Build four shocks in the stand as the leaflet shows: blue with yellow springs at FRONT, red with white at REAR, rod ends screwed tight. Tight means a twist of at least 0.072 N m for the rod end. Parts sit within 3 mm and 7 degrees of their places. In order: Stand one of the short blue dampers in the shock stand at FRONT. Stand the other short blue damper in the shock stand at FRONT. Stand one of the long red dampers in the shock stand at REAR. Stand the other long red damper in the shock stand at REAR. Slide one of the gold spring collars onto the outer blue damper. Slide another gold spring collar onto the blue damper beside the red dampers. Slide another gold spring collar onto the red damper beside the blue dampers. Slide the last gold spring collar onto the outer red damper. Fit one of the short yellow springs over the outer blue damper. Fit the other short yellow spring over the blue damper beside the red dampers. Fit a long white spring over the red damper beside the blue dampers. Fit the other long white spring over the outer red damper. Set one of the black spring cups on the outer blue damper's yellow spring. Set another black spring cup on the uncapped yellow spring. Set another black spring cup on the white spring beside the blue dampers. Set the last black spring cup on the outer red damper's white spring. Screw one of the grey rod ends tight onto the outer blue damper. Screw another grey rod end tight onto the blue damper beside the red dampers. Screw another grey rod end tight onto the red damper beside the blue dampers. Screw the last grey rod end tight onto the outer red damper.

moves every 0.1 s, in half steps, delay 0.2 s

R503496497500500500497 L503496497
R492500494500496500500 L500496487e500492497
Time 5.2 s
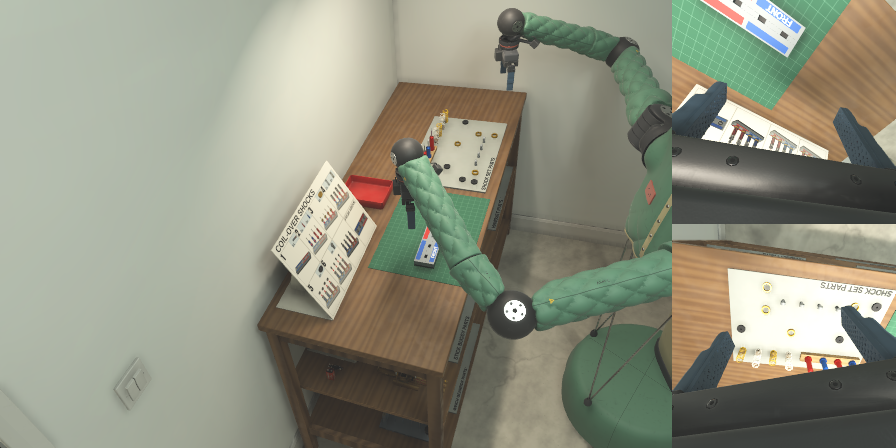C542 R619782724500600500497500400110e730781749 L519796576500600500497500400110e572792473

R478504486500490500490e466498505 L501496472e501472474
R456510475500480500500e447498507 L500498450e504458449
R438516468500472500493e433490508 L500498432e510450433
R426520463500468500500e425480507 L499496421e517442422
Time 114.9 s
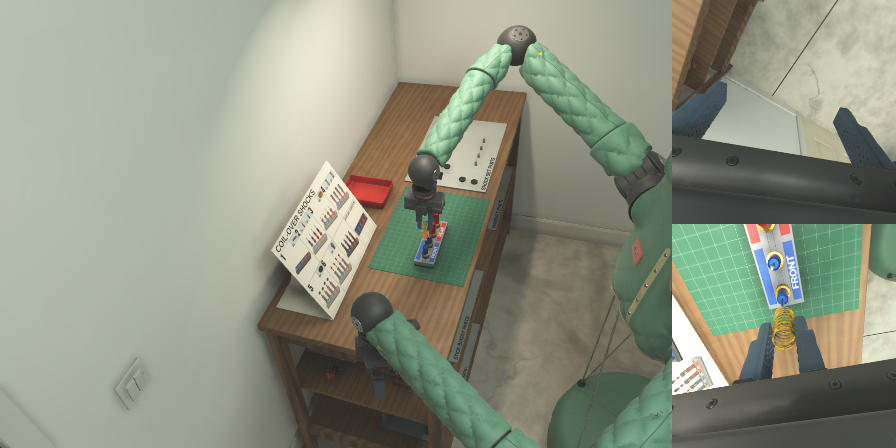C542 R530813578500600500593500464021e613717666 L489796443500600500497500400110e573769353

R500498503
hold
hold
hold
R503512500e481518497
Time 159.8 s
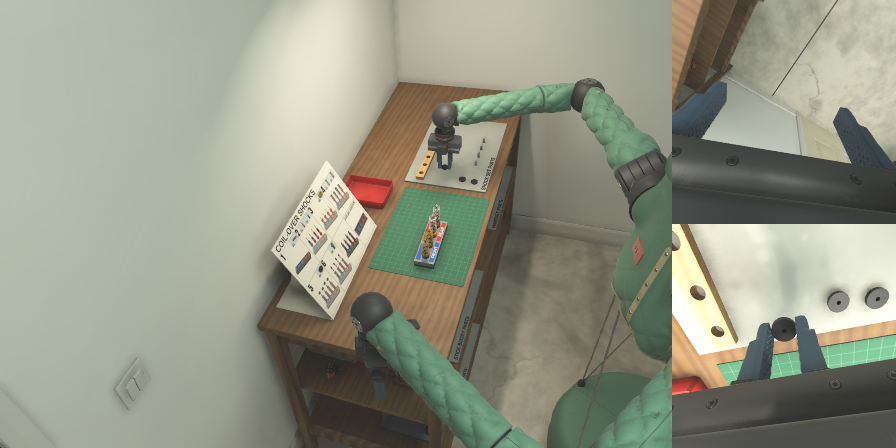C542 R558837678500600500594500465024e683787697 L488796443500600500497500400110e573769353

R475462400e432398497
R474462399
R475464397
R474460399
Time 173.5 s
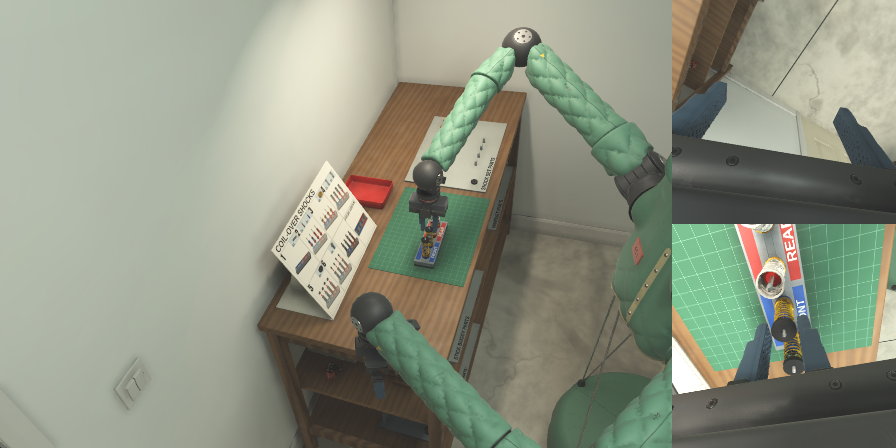C542 R534828590500600500593500464038e618722671 L488796443500600500497500400110e573769353

hold
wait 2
R501478498
R503458500e498494496
R509440511e516494506
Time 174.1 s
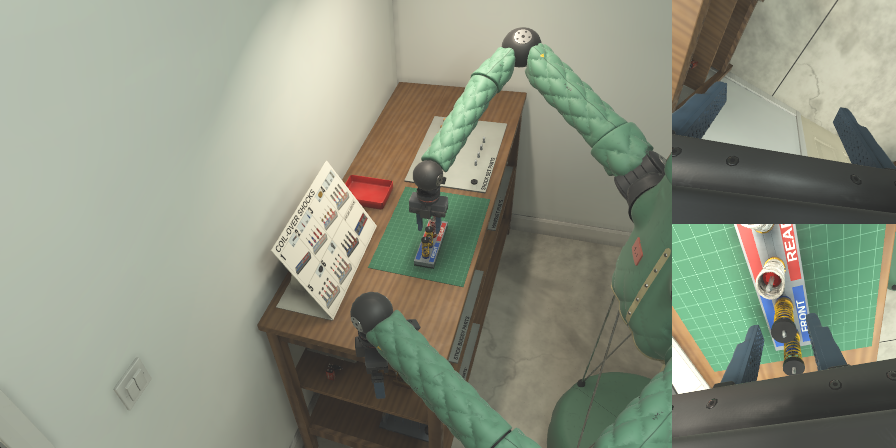C542 R534828590500600499593500464045e618722671 L489796443500600500497500400110e573769353

R520434525e532498514
R535450548e549512529
R545476565e558530539
R550498574501500498500e563544543
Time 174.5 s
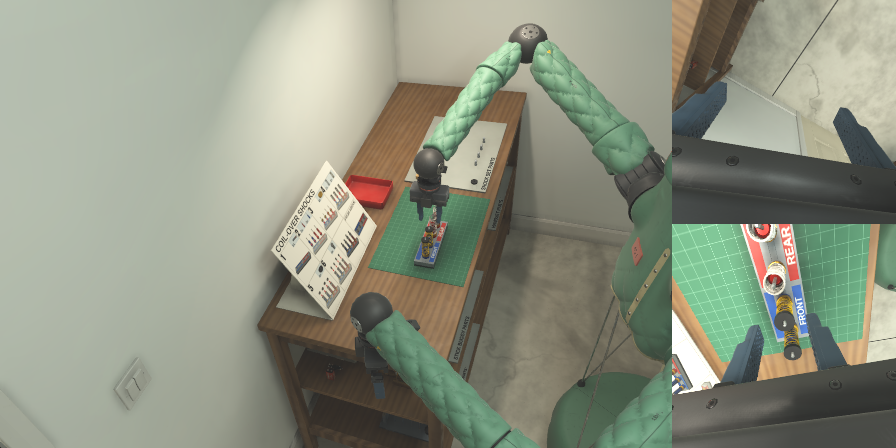C542 R536817593500600499593500464045e625721674 L488796443500600500497500400110e573769353

R547510574e560552541
R548518576
R551522575
R556526582
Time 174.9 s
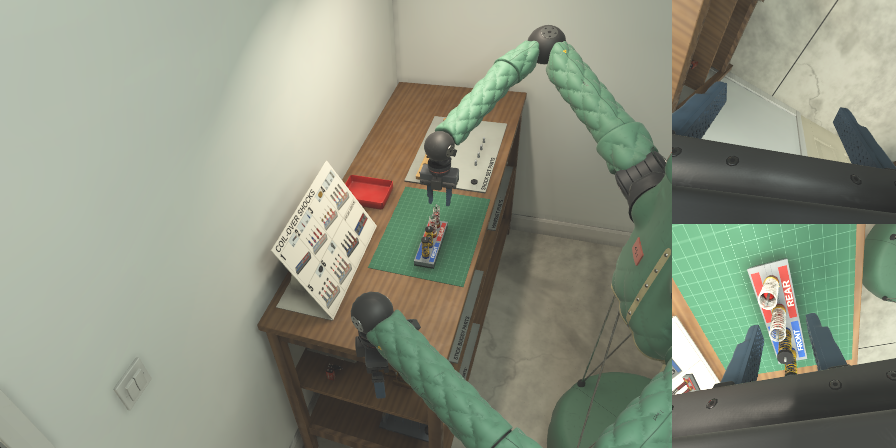C542 R546815608500600499593500465045e643731685 L489796443500600500497500400110e573769353

R559526585
R554524578
R550524574
R550524574
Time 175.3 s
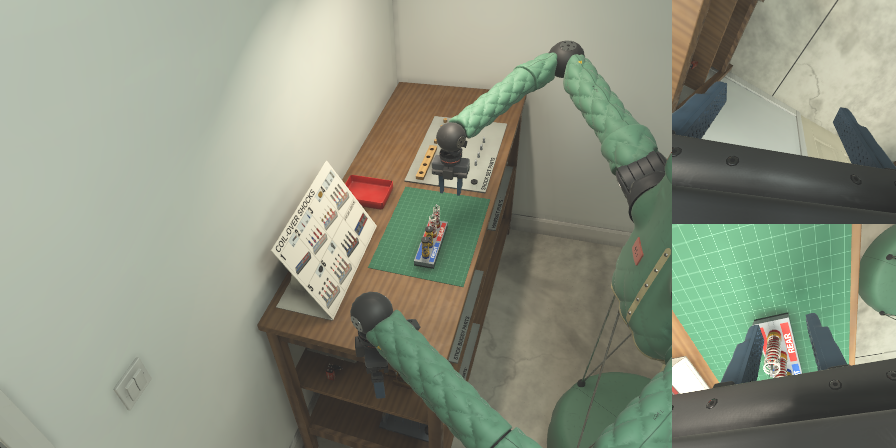C542 R556820624500600499593500465045e663753695 L488796443500600500497500400110e573769353

R550522574e567620499
R551522575e563600491
R550522574e563582488
R543520566e550572485
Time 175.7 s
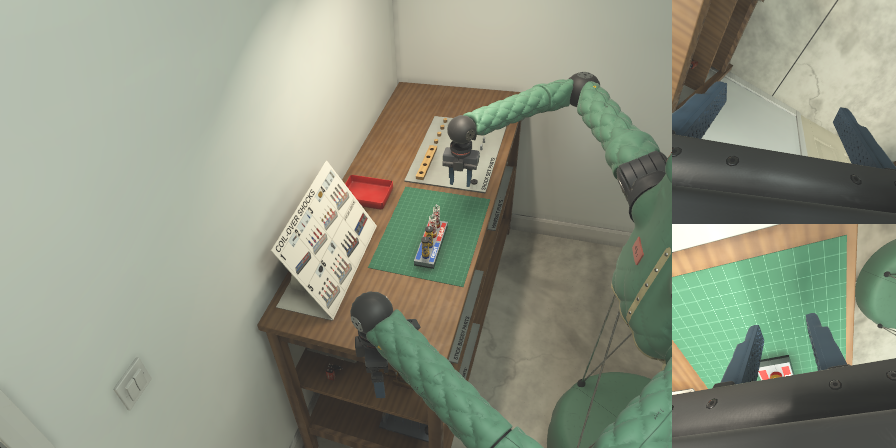C542 R567827643500600499594500465045e681785697 L488796443500600500497500400110e573769353

R540522561e543558484
R537524555
R535528551
R529532543e535508493
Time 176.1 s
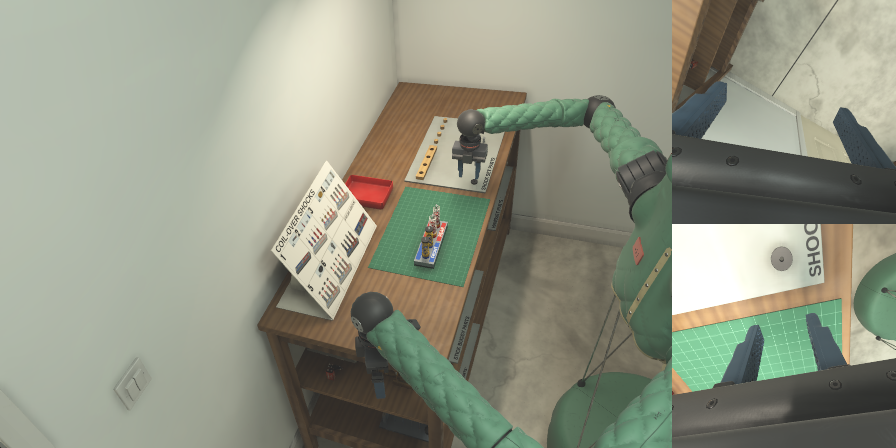C542 R577832658500600499594500465045e696806693 L489796443500600500497500400110e573769353

R519532527e526482501
R512526513e511484502
R506512505
hold
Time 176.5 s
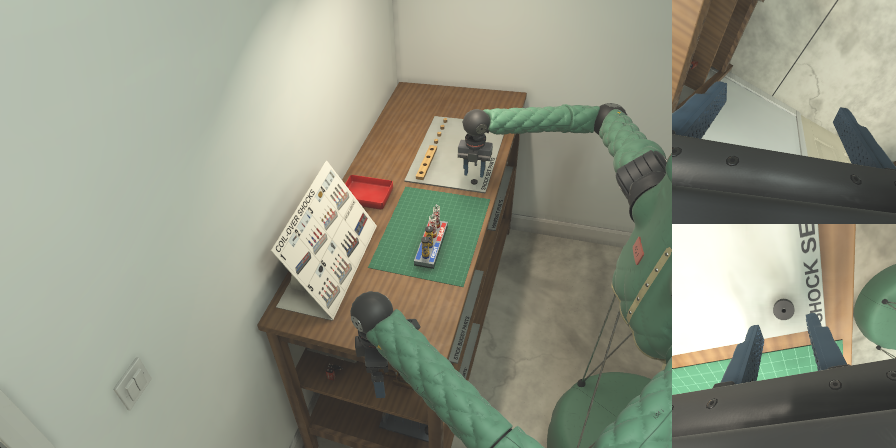C542 R583840668500600499594500465045e705811690 L489796443500600500497500400110e573769353

hold
hold
R501510498
R500526497
